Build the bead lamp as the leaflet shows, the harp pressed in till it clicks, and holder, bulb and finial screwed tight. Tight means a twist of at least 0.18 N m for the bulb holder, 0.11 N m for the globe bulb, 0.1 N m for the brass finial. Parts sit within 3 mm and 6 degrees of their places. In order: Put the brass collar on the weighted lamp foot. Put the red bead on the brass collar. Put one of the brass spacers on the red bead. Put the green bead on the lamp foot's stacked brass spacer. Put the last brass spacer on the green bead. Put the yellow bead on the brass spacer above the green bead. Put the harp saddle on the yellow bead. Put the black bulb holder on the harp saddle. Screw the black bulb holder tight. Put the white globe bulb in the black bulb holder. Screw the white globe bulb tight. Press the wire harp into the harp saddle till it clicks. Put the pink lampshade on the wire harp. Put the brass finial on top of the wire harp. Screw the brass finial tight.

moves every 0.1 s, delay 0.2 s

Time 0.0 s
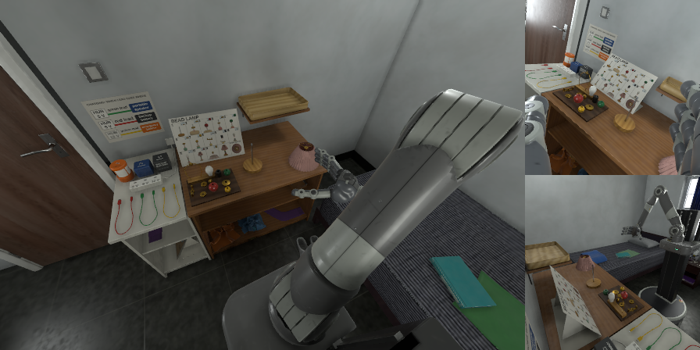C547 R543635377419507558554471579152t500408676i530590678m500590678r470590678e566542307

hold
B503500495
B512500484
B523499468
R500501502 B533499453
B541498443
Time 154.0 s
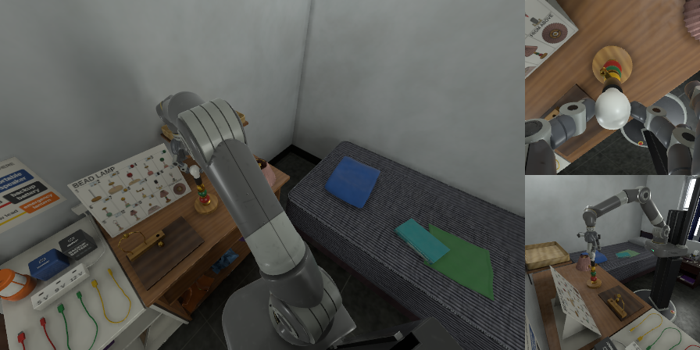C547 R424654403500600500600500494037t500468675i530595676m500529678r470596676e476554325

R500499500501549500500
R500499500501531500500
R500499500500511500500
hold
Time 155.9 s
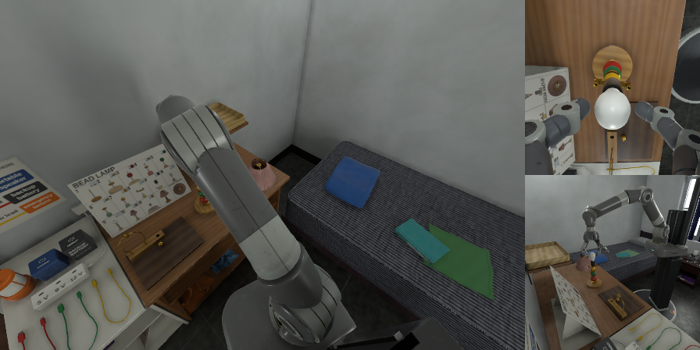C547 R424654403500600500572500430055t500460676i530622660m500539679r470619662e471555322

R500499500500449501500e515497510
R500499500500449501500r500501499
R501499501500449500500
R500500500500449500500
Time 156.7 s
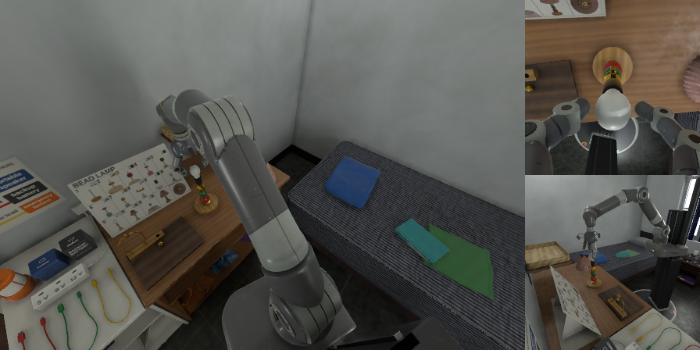C547 R424654403500600500572500569055t500460676i530625657m500539679r470625657e481553328

R500500500500449500500
R501500500499449500500
R500500500499449500500
R500500500500449500500
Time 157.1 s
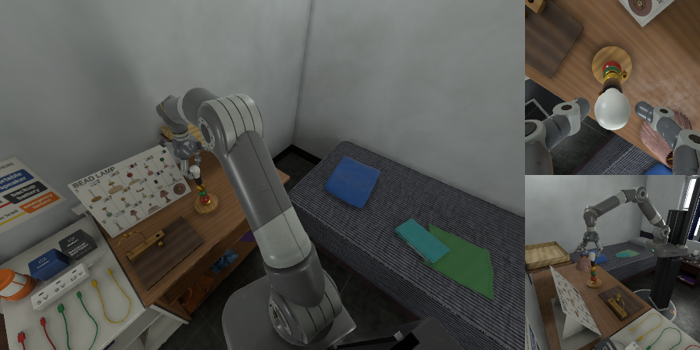C547 R424654403500600501501499600055t500460676i530625657m500539679r470625657e485553331

R500500500500449500500
R500500500500449500500e511503509
R500500501500449500500
R501500500500449500500
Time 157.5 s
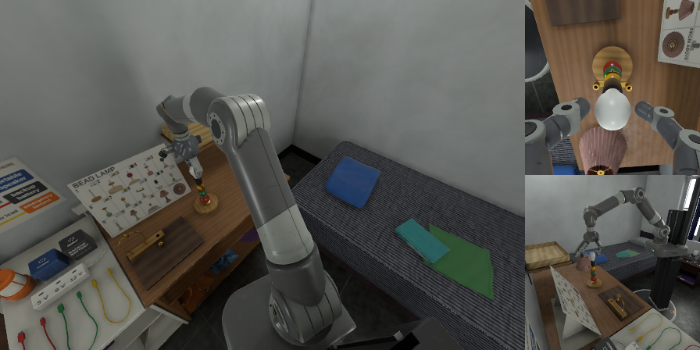C547 R424654403500600500430500571055t500460676i530625657m500539679r470625657e488554335

R500500499500449500500
R500500500500449500500
R500500500500449500500
R500500501500449500500
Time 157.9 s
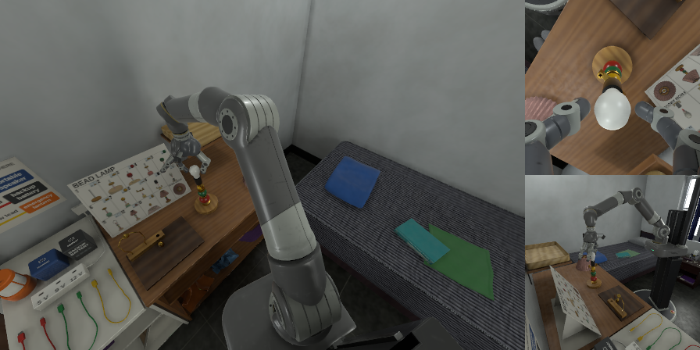C547 R424654403500600500400500500055t500460676i530625657m500539679r470625657e493556338

R500500500500448500500
R500500500500449500500
R500500500500450500500
R500500500500450500500
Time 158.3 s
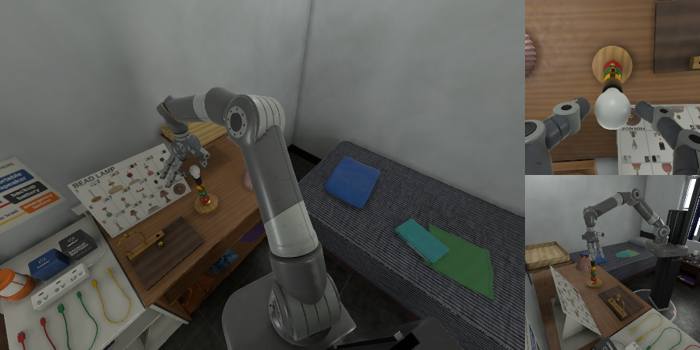C547 R424654403500600500430500429055t500460676i530625657m500539679r470625657e496557341

R500500500500459500500e508505507
R500500500500479500500
hold
R500500500500500500500
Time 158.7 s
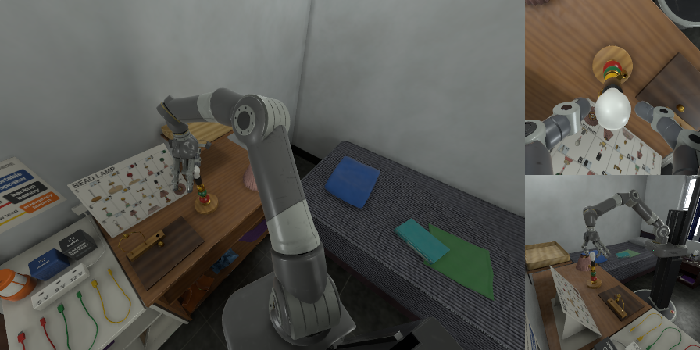C547 R424654403500600500495500400055t500460676i530625657m500539679r470625657e499559344

hold
R500500500
Rt500507500m500492499
Rt500512500m500487499
Rt500512500m500488500
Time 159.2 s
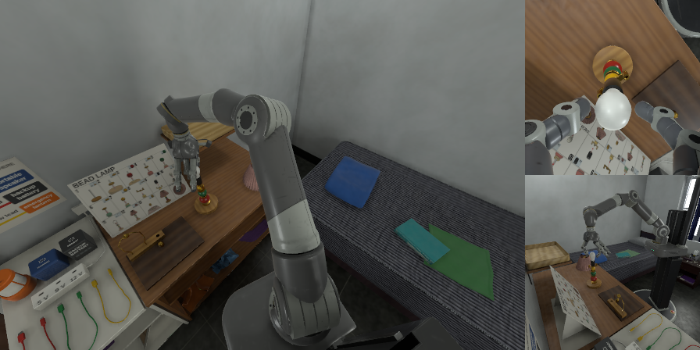C547 R424654403500600500500500400055t500460676i530625657m500539679r470625657e499560344

Rt500504500m500497500
Rt500504498i500497503m500491497r500497503
Rt500510496i500494505m500481493r500493506
Rt500516494i500493506m500474490r500493506
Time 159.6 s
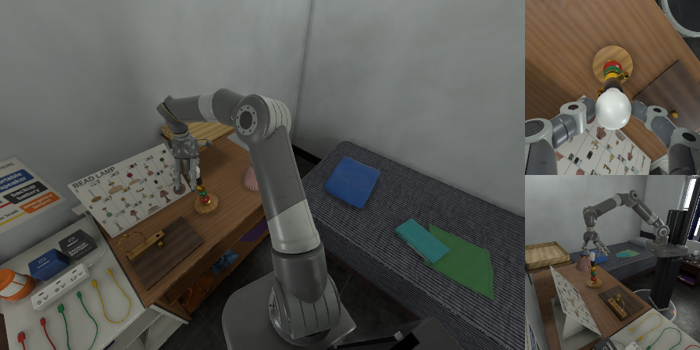C547 R424654403500600500500500400039t500468676i530625657m500531679r470625657e499560344

Ri500492506r500492506
R500499500500508500500t500517495i500492506m500474491r500492506
R500499500500527500500i500492506r500492506
R500499500500543500500i500492505r500492505
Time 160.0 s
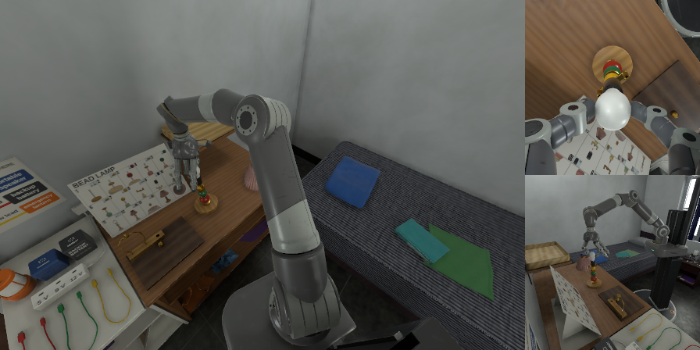C547 R424655403500600500500500400037t500469675i530617663m500529677r470617663e499560344

R500499500500550500500i500492505r500492505
R500499500500550500500i500492505r500492505
R500499499500550500500i500492505r500492505
R500499499500550500500i500492504r500493504
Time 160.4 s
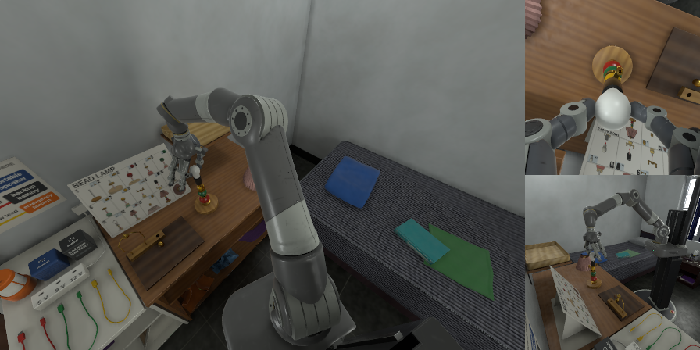C547 R424655403500600500446500416036t500469675i530607670m500529677r470607670e497558342

R500499500500550500500
R500499500500550500500
R500499500500550500500i500497501e495498495
R500499500500549500500
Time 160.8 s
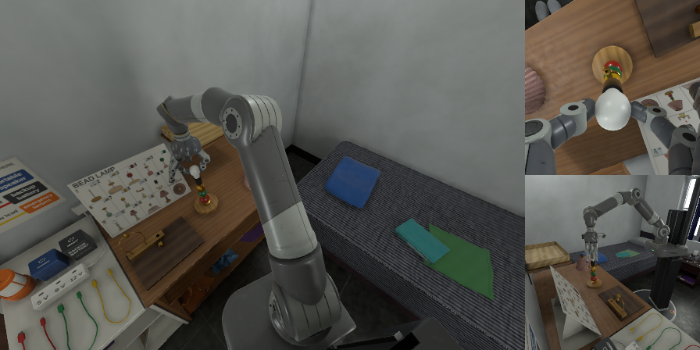C547 R424655403500600500403500478036t500469675i530598675m500529677r470599675e493556339

R500499500500549500500
R500499500500550500500
R500499500500551500500
R500500500500552500500
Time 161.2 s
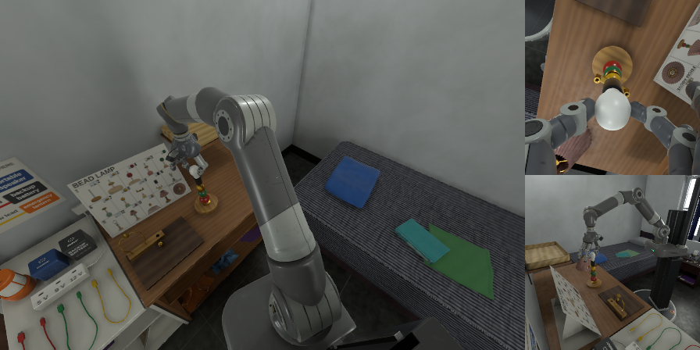C547 R424655403500600500414500551036t500469675i530595676m500529677r470598675e490555336

R500499500500552500500
R500499500500552500500
R500500500500552500500
R500500500500552500500
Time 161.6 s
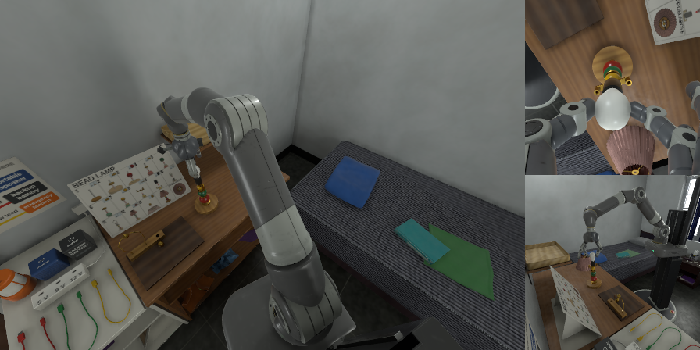C547 R424655403500600500477500597036t500469675i530595676m500529677r470598675e486554333

R500500500500552500500
R500500500500552500500
R500500500500553500500e492500494
R500500500500553500500
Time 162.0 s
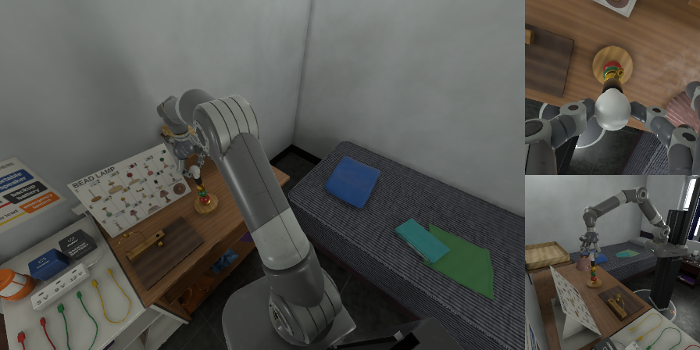C547 R424655403500600500554500584036t500469675i530595676m500529677r470598675e482553329

R500500500500552500500
R500500500500552500500
R500500500500552500500
R500500500500552500500
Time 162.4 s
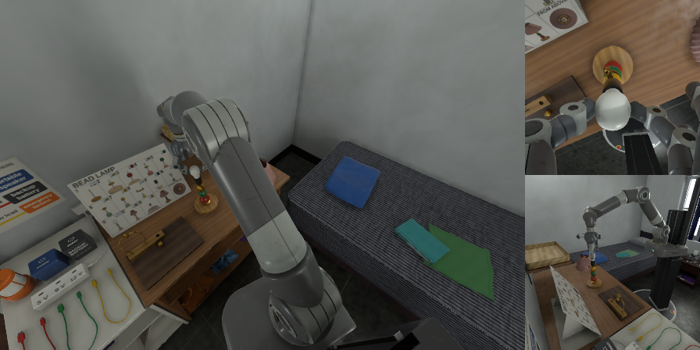C547 R424655403500600500598500519036t500469675i530595676m500529677r470598675e477553326

R500500500500545500500
R500500500500534500500
R501500500500523500500
R500500500500515500500
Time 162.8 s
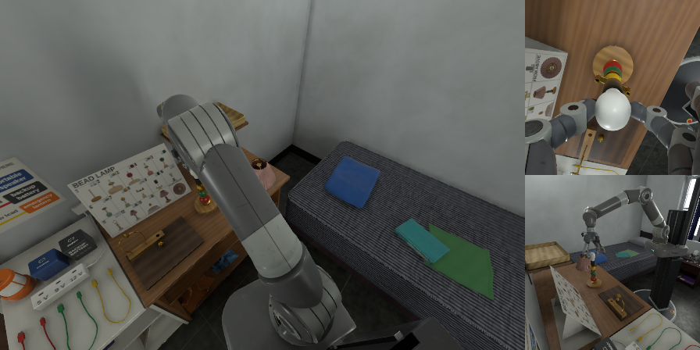C547 R424655403500600500584500446036t500469675i530595676m500529677r470598675e473554323

R500499500500509500500
hold
R501499501
R501499501500501500500
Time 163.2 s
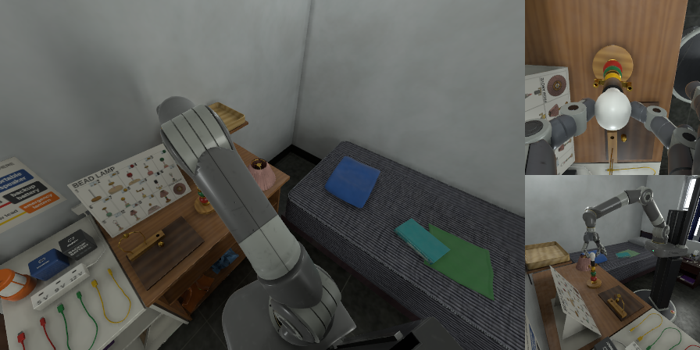C547 R424655402500600500568500427036t500469675i530595676m500529677r470598675e471555321

hold
R501499501500506500500
R501499501500512500500
R501499500500511500500
hold
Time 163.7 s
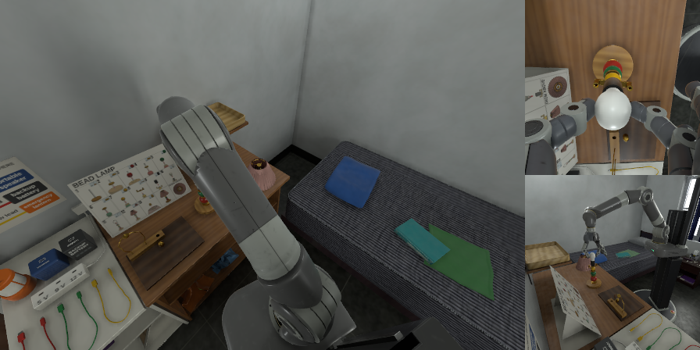C547 R424655403500600500565500424036t500469675i530595676m500529677r470598675e471555321

hold
hold
Rt500515495m500477492r500499500
Rt500507498m500489497
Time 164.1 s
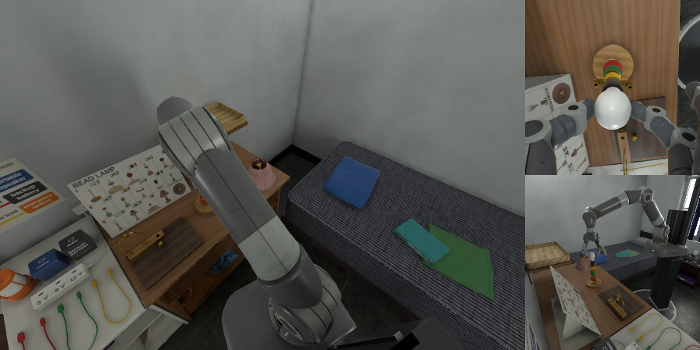C547 R424655403500600500558500419036t500469675i530595676m500528677r470598675e470555321

Rt500499500m500501500r500501500
Rt500498500m500502500r500501500
Rt500498500m500503500
Rt500497500m500504500
Rt500493500i500511494m500508500r500510494
Rt500492500i500520489r500515491
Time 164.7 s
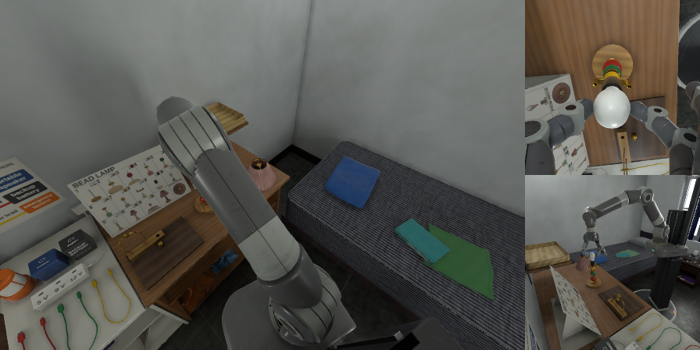C547 R424655403500600500558500418042t500465676i530595676m500531678r470599675e470555321

Rt500495500i500520488r500515490
Ri500517488r500513490
Ri500511492r500512491
R500491500i500508494r500509492
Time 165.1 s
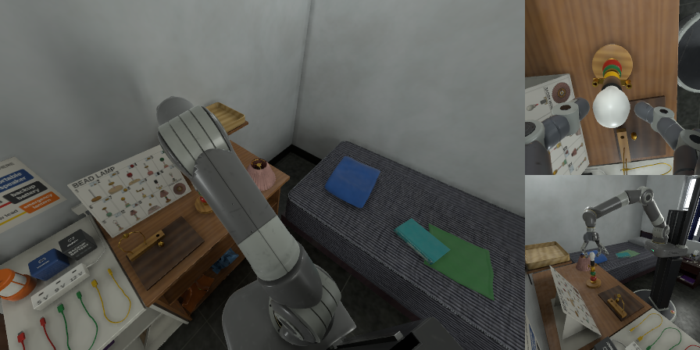C547 R424655403500600500558500418056t500459676i530614665m500538678r470613666e470555321

R500479500r500506495
R497473496500499500500i500501499
R492477492500497500500
R483490483500494500500
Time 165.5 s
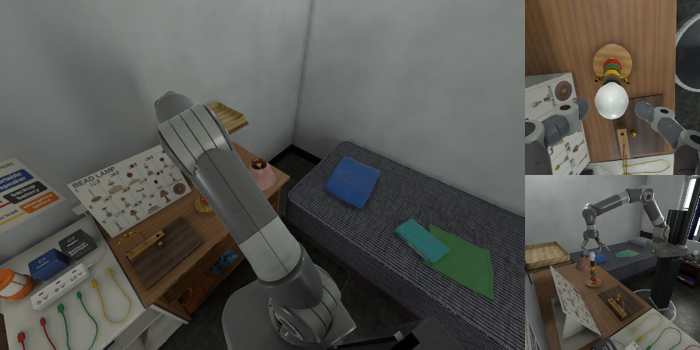C547 R424649403500600500558501418056t500459676i530624657m500538678r470624657e471554320

R473505473500490500500i500502498e495498491
R467514466500488499500i500503497e492500490
R464517463500487499500
R463517462500487500500
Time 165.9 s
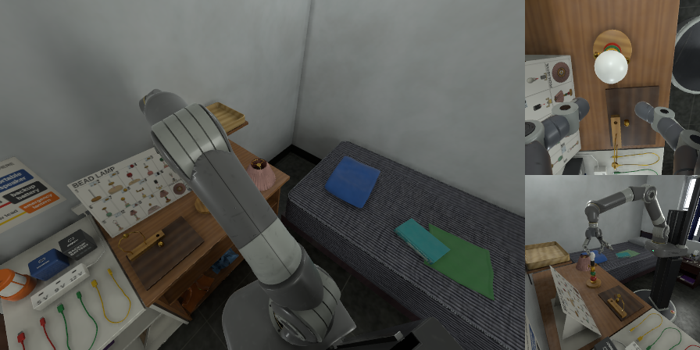C547 R415647394500600500567500426056t500459676i530622659m500538678r470625657e470552316

R463518463500486500500
R463518463500486500500
R463517463500487501500
R463517462500487501500
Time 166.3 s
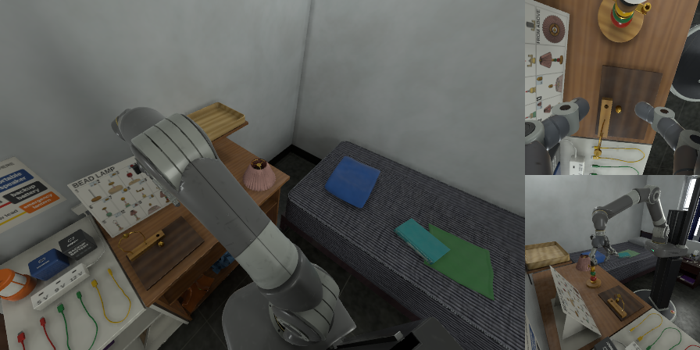C547 R398655377500600500581500441056t500459676i530622659m500538678r470625657e465553311

R464517463500486500500
R463518462499486500500
R463518462500487501500
R464517463500487501500
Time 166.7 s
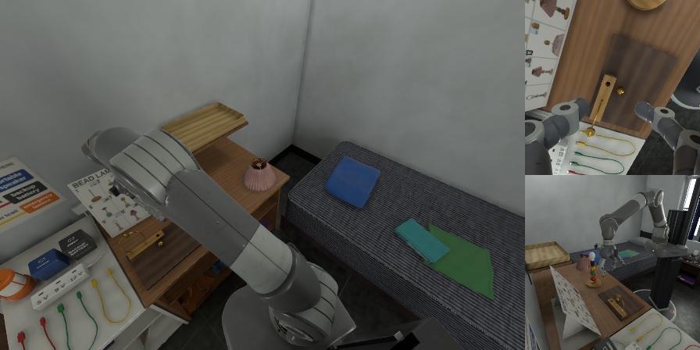C547 R382662360500600500591500459056t500459676i530622659m500538678r470625657e457557306

R465516464500487500500
R470514470500489500500
R478511477500492501500
R488505488500495501500
